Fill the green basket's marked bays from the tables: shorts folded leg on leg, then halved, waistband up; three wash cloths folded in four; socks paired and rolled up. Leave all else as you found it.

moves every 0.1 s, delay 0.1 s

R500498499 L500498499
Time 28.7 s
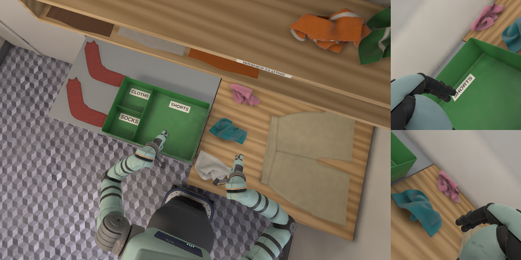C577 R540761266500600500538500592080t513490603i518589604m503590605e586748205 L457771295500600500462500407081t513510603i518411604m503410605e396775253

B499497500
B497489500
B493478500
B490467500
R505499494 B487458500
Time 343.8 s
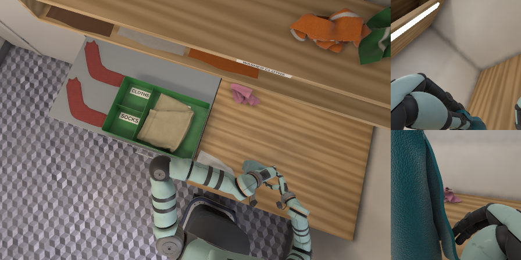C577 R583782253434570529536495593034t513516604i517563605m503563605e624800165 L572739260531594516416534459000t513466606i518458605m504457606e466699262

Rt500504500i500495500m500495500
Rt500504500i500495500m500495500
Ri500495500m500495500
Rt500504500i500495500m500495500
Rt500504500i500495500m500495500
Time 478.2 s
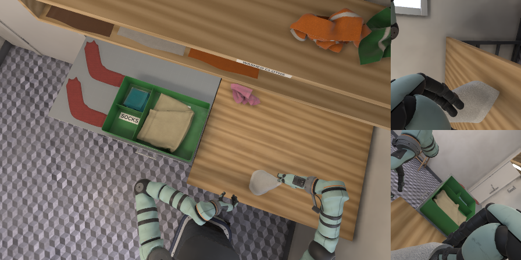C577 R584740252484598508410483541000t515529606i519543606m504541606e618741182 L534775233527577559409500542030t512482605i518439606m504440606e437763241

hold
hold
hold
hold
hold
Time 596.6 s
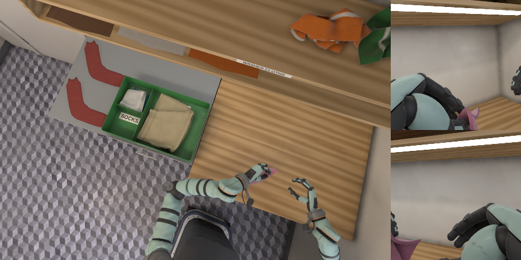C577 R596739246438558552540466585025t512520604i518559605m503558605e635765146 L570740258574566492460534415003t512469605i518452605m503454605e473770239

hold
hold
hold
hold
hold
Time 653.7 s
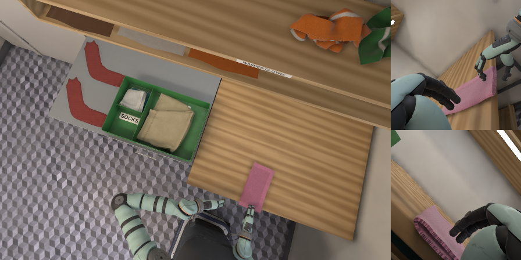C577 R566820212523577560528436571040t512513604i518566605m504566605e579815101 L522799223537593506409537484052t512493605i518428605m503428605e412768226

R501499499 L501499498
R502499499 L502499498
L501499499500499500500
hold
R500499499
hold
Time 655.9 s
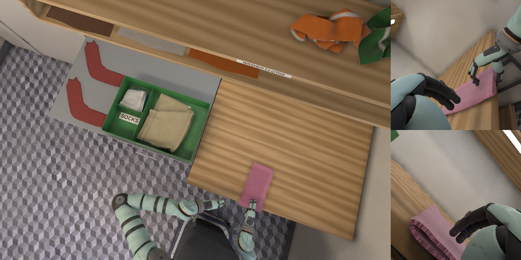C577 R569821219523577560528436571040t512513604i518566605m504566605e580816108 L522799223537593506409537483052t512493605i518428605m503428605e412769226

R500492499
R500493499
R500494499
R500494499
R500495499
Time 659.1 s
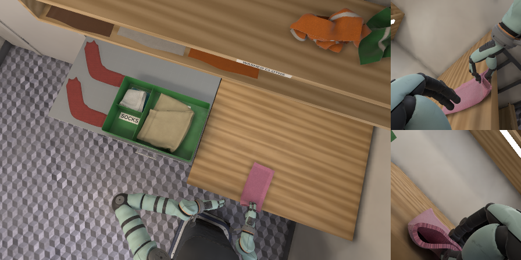C577 R569817219523577560528436571002t513530604i518545605m504546605e580816108 L522799223537593506409537483052t512493605i518428605m503428605e412769226

R500498499t500509497i499495498
R500494500499500500500t500507498i500495499m500496499
R501489500497500501500t500505499i500496499m500497499e501501509
R501487501496500502500t500504499i500497499e500502512
R501486502495501502500t500504499e497502513 L501498499
R502486502495501502500i499498499e494502515
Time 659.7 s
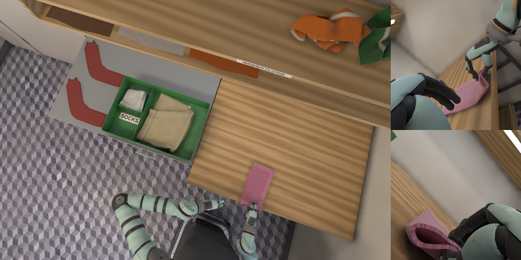C577 R569813219522579557528439574003t513529605i518545605m503545606e580817111 L522799223537593506409537483052t512493605i518428605m503428605e412769226

R502485503495500502500t500503499
R502486504493500503500i500499500e496502522
R503485506491500503500e500501529
R504485508490500503500t500503500e500499534
R504485509490500504500m500499500e499498536
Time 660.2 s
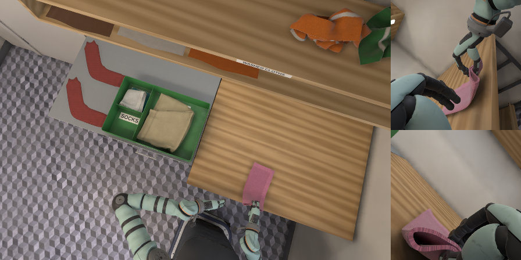C577 R570806221518587546532451581004t513528605i518546605m503545605e578818123 L523799223537593507409537483052t512493605i518428605m503428605e412769226

R505487509490501504500e498496537
R505488510489501504500m500498500e497494537
R505489511489500504500i500498500e497492536
R506491512490500504500e498491534
R507492513490500504500t499504499m500498499e498490533
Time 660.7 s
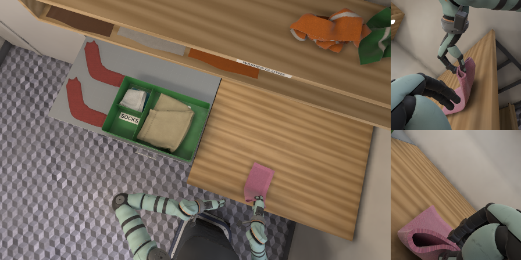C577 R573800227511596527535471589004t513528606i518546606m503544606e577815142 L523799223537593507409537483052t512493605i518428605m503428605e412769226

R507492514489500504500i500498499m500497499e499487533
R507493515489500504500e501486531
R507494515490500504500e502485529
R507496515490500504500e504485526
R507497515490500504500e507485524
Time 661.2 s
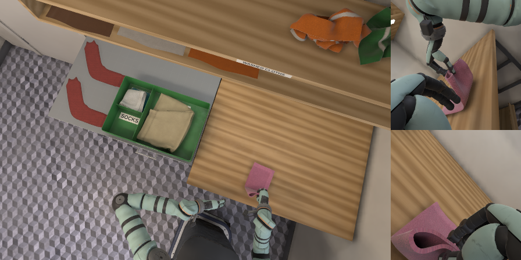C577 R576797235503600507536493593004t513528606i518545605m503543606e576808160 L523799223537593506409537483052t512493605i518428605m503428605e412769226

R507499514491500503500e510485520
R507501514492500503500e514485517
R507502514493500503500e517485515
R507504514493500503500e518485513
R507504513493500503500e518483512
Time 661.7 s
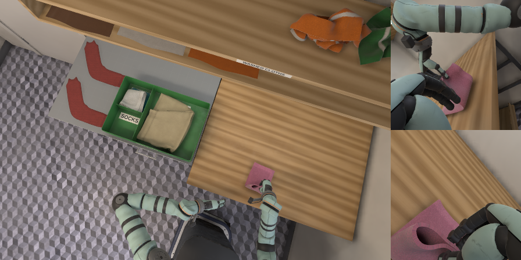C577 R579798242497599490536510593004t513527606i518545605m503543606e582800171 L523799223537593506409537483052t512493605i518428605m503428605e412769226

R507504513493500503500e518482512
R507505512494501503500e518482511
R507505511494500503500e517483510
R506506511495500502500t500505499e512484509
R506506511496500502500
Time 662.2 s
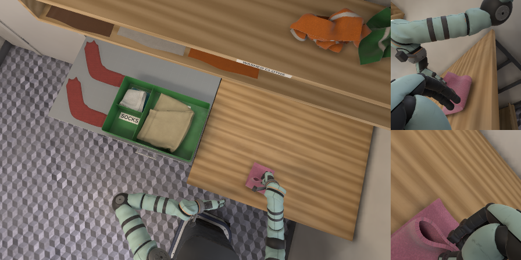C577 R583802251491596475535527590003t513527606i518544605m503543606e591790178 L523799223537593506409537483052t512493605i518428605m503428605e412769226

R505506510496500502500
R505507510496500502500
R504507509496500502500
R504507508497500502500
R504508507497500501500
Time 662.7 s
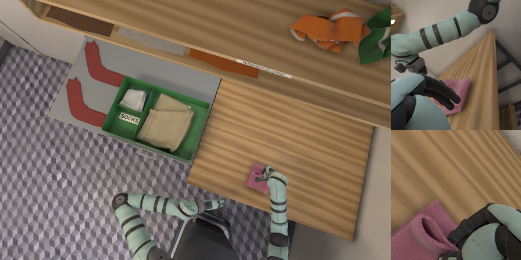C577 R586806256487594467534535587003t513527606i518544605m503543606e592783183 L523799223537593506409537483052t512493605i518428605m503428605e412769226

R504508506497500501500
R503508505498500501500
R502508504498500501500
R501504502
hold
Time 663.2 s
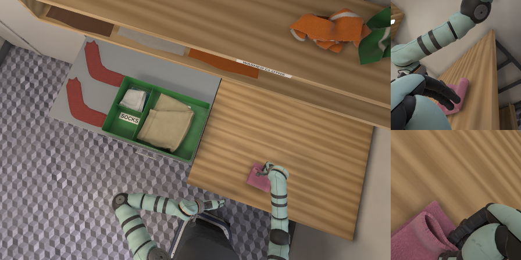C577 R588812261485591461533542584003t513527606i518544605m503543606e591779186 L523799223537593506409537483052t512493605i518428605m503428605e412769226

R500499498
hold
hold
hold
R501499500
R502500502
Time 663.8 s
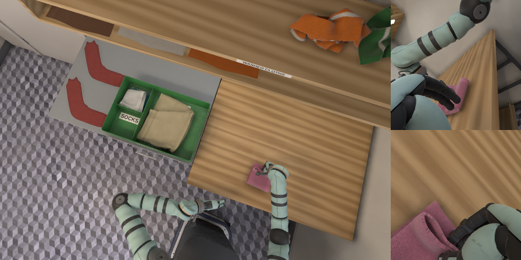C577 R588813261485591461533542584003t513527606i518544605m503543606e591779186 L523799223537593506409537483052t512493605i518428605m503428605e412769226

R502501503499500500500
R502501503
R501501502499500501500
R500502501499500501500
R500502501
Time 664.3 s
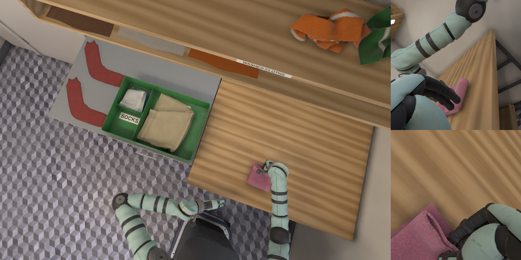C577 R589814263484590459533544584003t513527606i518544605m503543606e590776188 L523799223537593506409537483052t512493605i518428605m503428605e412769226

R500502500499500500500
hold
R500499499
hold
hold
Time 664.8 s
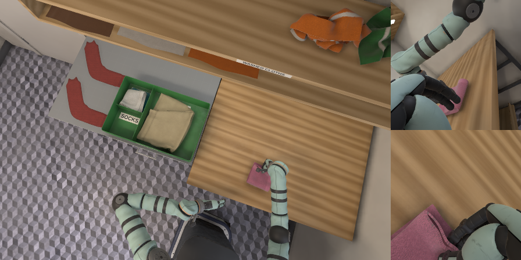C577 R589816264484589458533545583003t513527606i518544605m503543606e589774189 L523799223537593506409537483052t512493605i518428605m503428605e412769226

hold
hold
hold
R500498497
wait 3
Rt500504498i499500500m501500499
Rt500500499i500504501m500505500
Rt500496499i500510500m500511500
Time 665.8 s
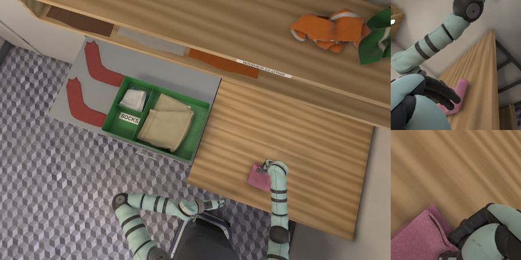C577 R589816264484589458533545583004t513527605i518545605m503544606e590775189 L523799223537593506409537483052t512493605i518428605m503428605e412769226

Rt500495500i500510500m500511500
Rt500496500m500508500
hold
hold
hold
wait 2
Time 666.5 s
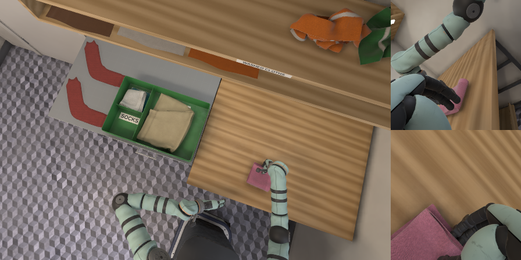C577 R589816264484589458533545583020t513523605i518556606m503556606e590775189 L523799223537593506409537483052t512493605i518428605m503428605e412769226

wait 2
R502497502501500500500
R503496505502500500500
R504494506503500499500
R504492506504500498500
R503491505505500498500
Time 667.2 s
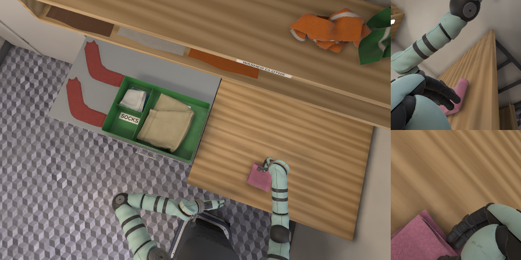C577 R590814267485591461533542584020t513523605i518556606m503556606e590772190 L523799223537593506409537483052t512493605i518428605m503428605e412769226

R503489505506500498500
R502488504506500498500
R502487502507499498500
R501487499508497498500
R500487498508494498500
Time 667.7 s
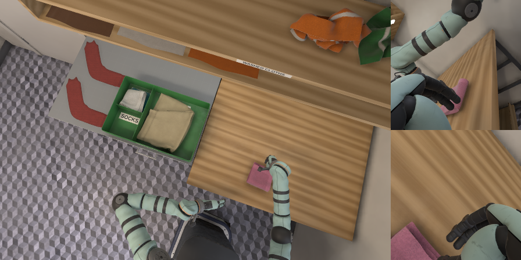C577 R591809270489595470534532588020t513523605i518556606m503556606e591773189 L523799223537593506409538483052t512493605i518428605m503428605e412769226

R500488497507492497500
R500488496507492498500
R500488496507492498500
R500489496507493498500
R501493497504496499500
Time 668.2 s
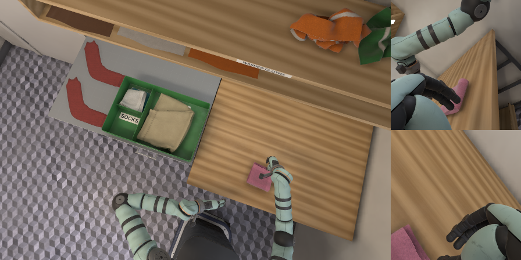C577 R592803270497599484521516596020t513523605i518556606m503556606e596778184 L523799223537593506409537483052t512493605i518428605m503428605e412769226

hold
hold
hold
R499498497501495501500t500499500i500501500m500501500
R498498495501489501500t500493500i500507500m500507500
R499499495501487500500t500487500i500512500m500512500
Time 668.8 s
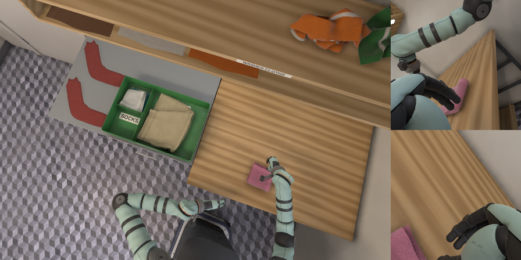C577 R592802269498599487516513598021t513523605i518556606m503556606e597779183 L523799223537593506409537483052t512493605i518428605m503428605e412769226

R499499495502487500500t500484500i500516500m500515500
R498498494502487500500m500511499
R498498493502486501500
R498499493502485501500
R498499493502485500500
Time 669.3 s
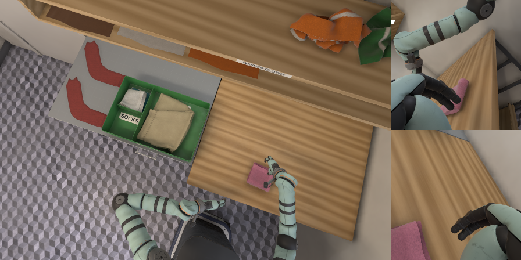C577 R591802267501599490490510599054t513506605i518573606m503573605e600781180 L523799223537593506409537483052t512493605i518428605m503428605e412769226

R498499493501485500500
R498499493501484501500
R497499493502484501500
R497499493502484501500
R497499492502483501500
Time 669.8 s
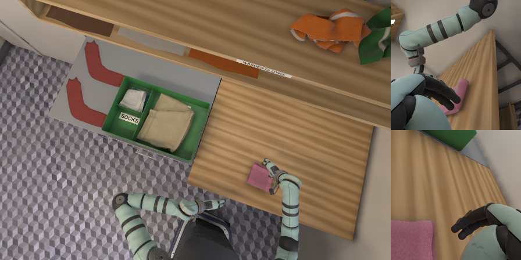C577 R589802264503600494461507592055t513505605i518574606m503574605e602782177 L523799223537593506409537483052t512493605i518428605m503428605e412769226

R497500492501483501500
R497501491501484501500
R497501490501484501500
R496502490501484501500
R496503490501484501500
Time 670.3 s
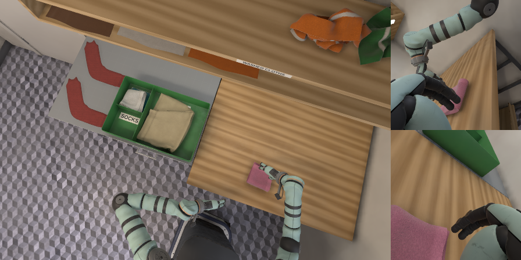C577 R588803260502600498434503575055t513505605i518574606m503574605e604783176 L523799223537593506409537483052t512493605i518428605m503428605e412769226

R497505491500484501500
R497505492500485501500
R497505493501485501500
R498506495501486501500
R499508497500489501500
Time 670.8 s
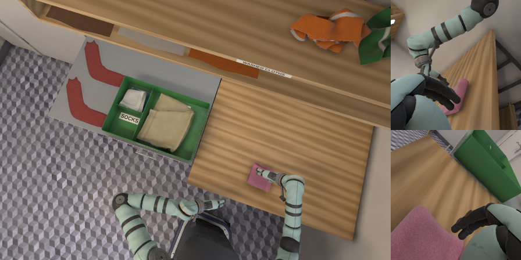C577 R586806256501600499416501554055t513505605i518574606m503574605e604783176 L523799223537593506409537483052t512493605i518428605m503428605e412769226

R500509498500493501500
R500512498500497500500
R500514498
R500508499
R500502499
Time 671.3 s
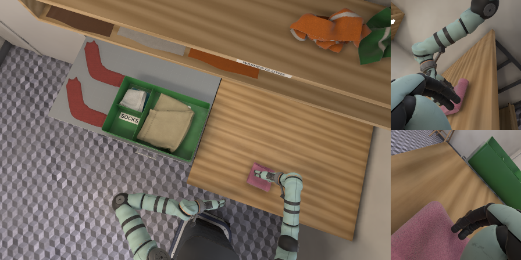C577 R585814255500600500409500541055t513505605i518574606m503574605e602783177 L523799223537593506409537483052t512493605i518428605m503428605e412769226

hold
hold
R500499498
R500501498
R500502499
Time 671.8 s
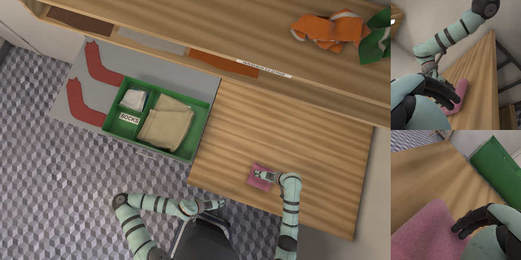C577 R585815255500600500409500541055t513505605i518574606m503574605e601784177 L523799223537593506409537483052t512493605i518428605m503428605e412769226

R500502499
R500502499
R500502499
hold
Ri500500499
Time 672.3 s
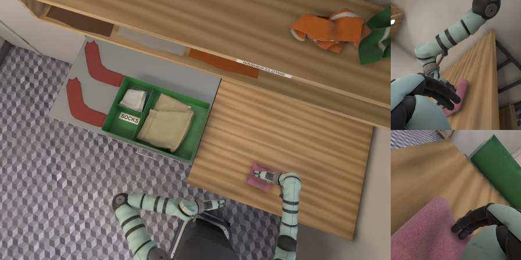C577 R585817255500600500409500541056t513505605i518574605m503573605e601784177 L523799223537593506409537483052t512493605i518428605m503428605e412769226

Rt499500499
Rm501501501
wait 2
R499499497500503500500
R498499496500506500500
R497499496501508500500t500500501i499500501
R497499496501509500500
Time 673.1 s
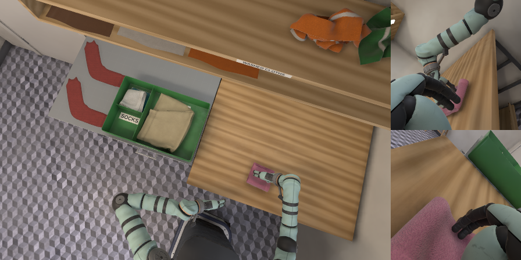C577 R585817254500600500411500546056t512505604i518574605m504574606e601786175 L523799223537593506409537483052t512493605i518428605m503428605e412769226

R497499496500508500500t501500501m499500500
R496500496500508500500
R496499496500509500500
R496499495500510501500t501505500i500498500m500498500
R496499496500510501500t502511500i501494500m501496500e496509493
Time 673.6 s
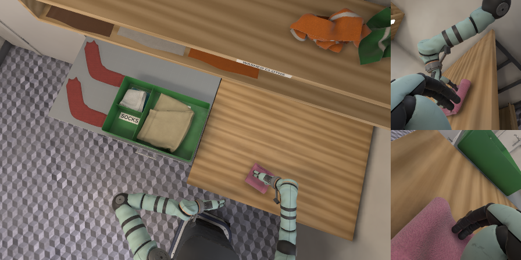C577 R583817253501600500419500559056t511505605i517573606m503574606e602790171 L523799223537593506409537483052t512493605i518428605m503428605e412769226

R496500496500510500500t502516499i500491500m501495499
R496500495500510500500t501511499i500493499m500495499
R496499495500510500500t501507499i500494499m500494499
R496499495500510500500i500495499m500494500
R496500495500510500500t501501500i500497500
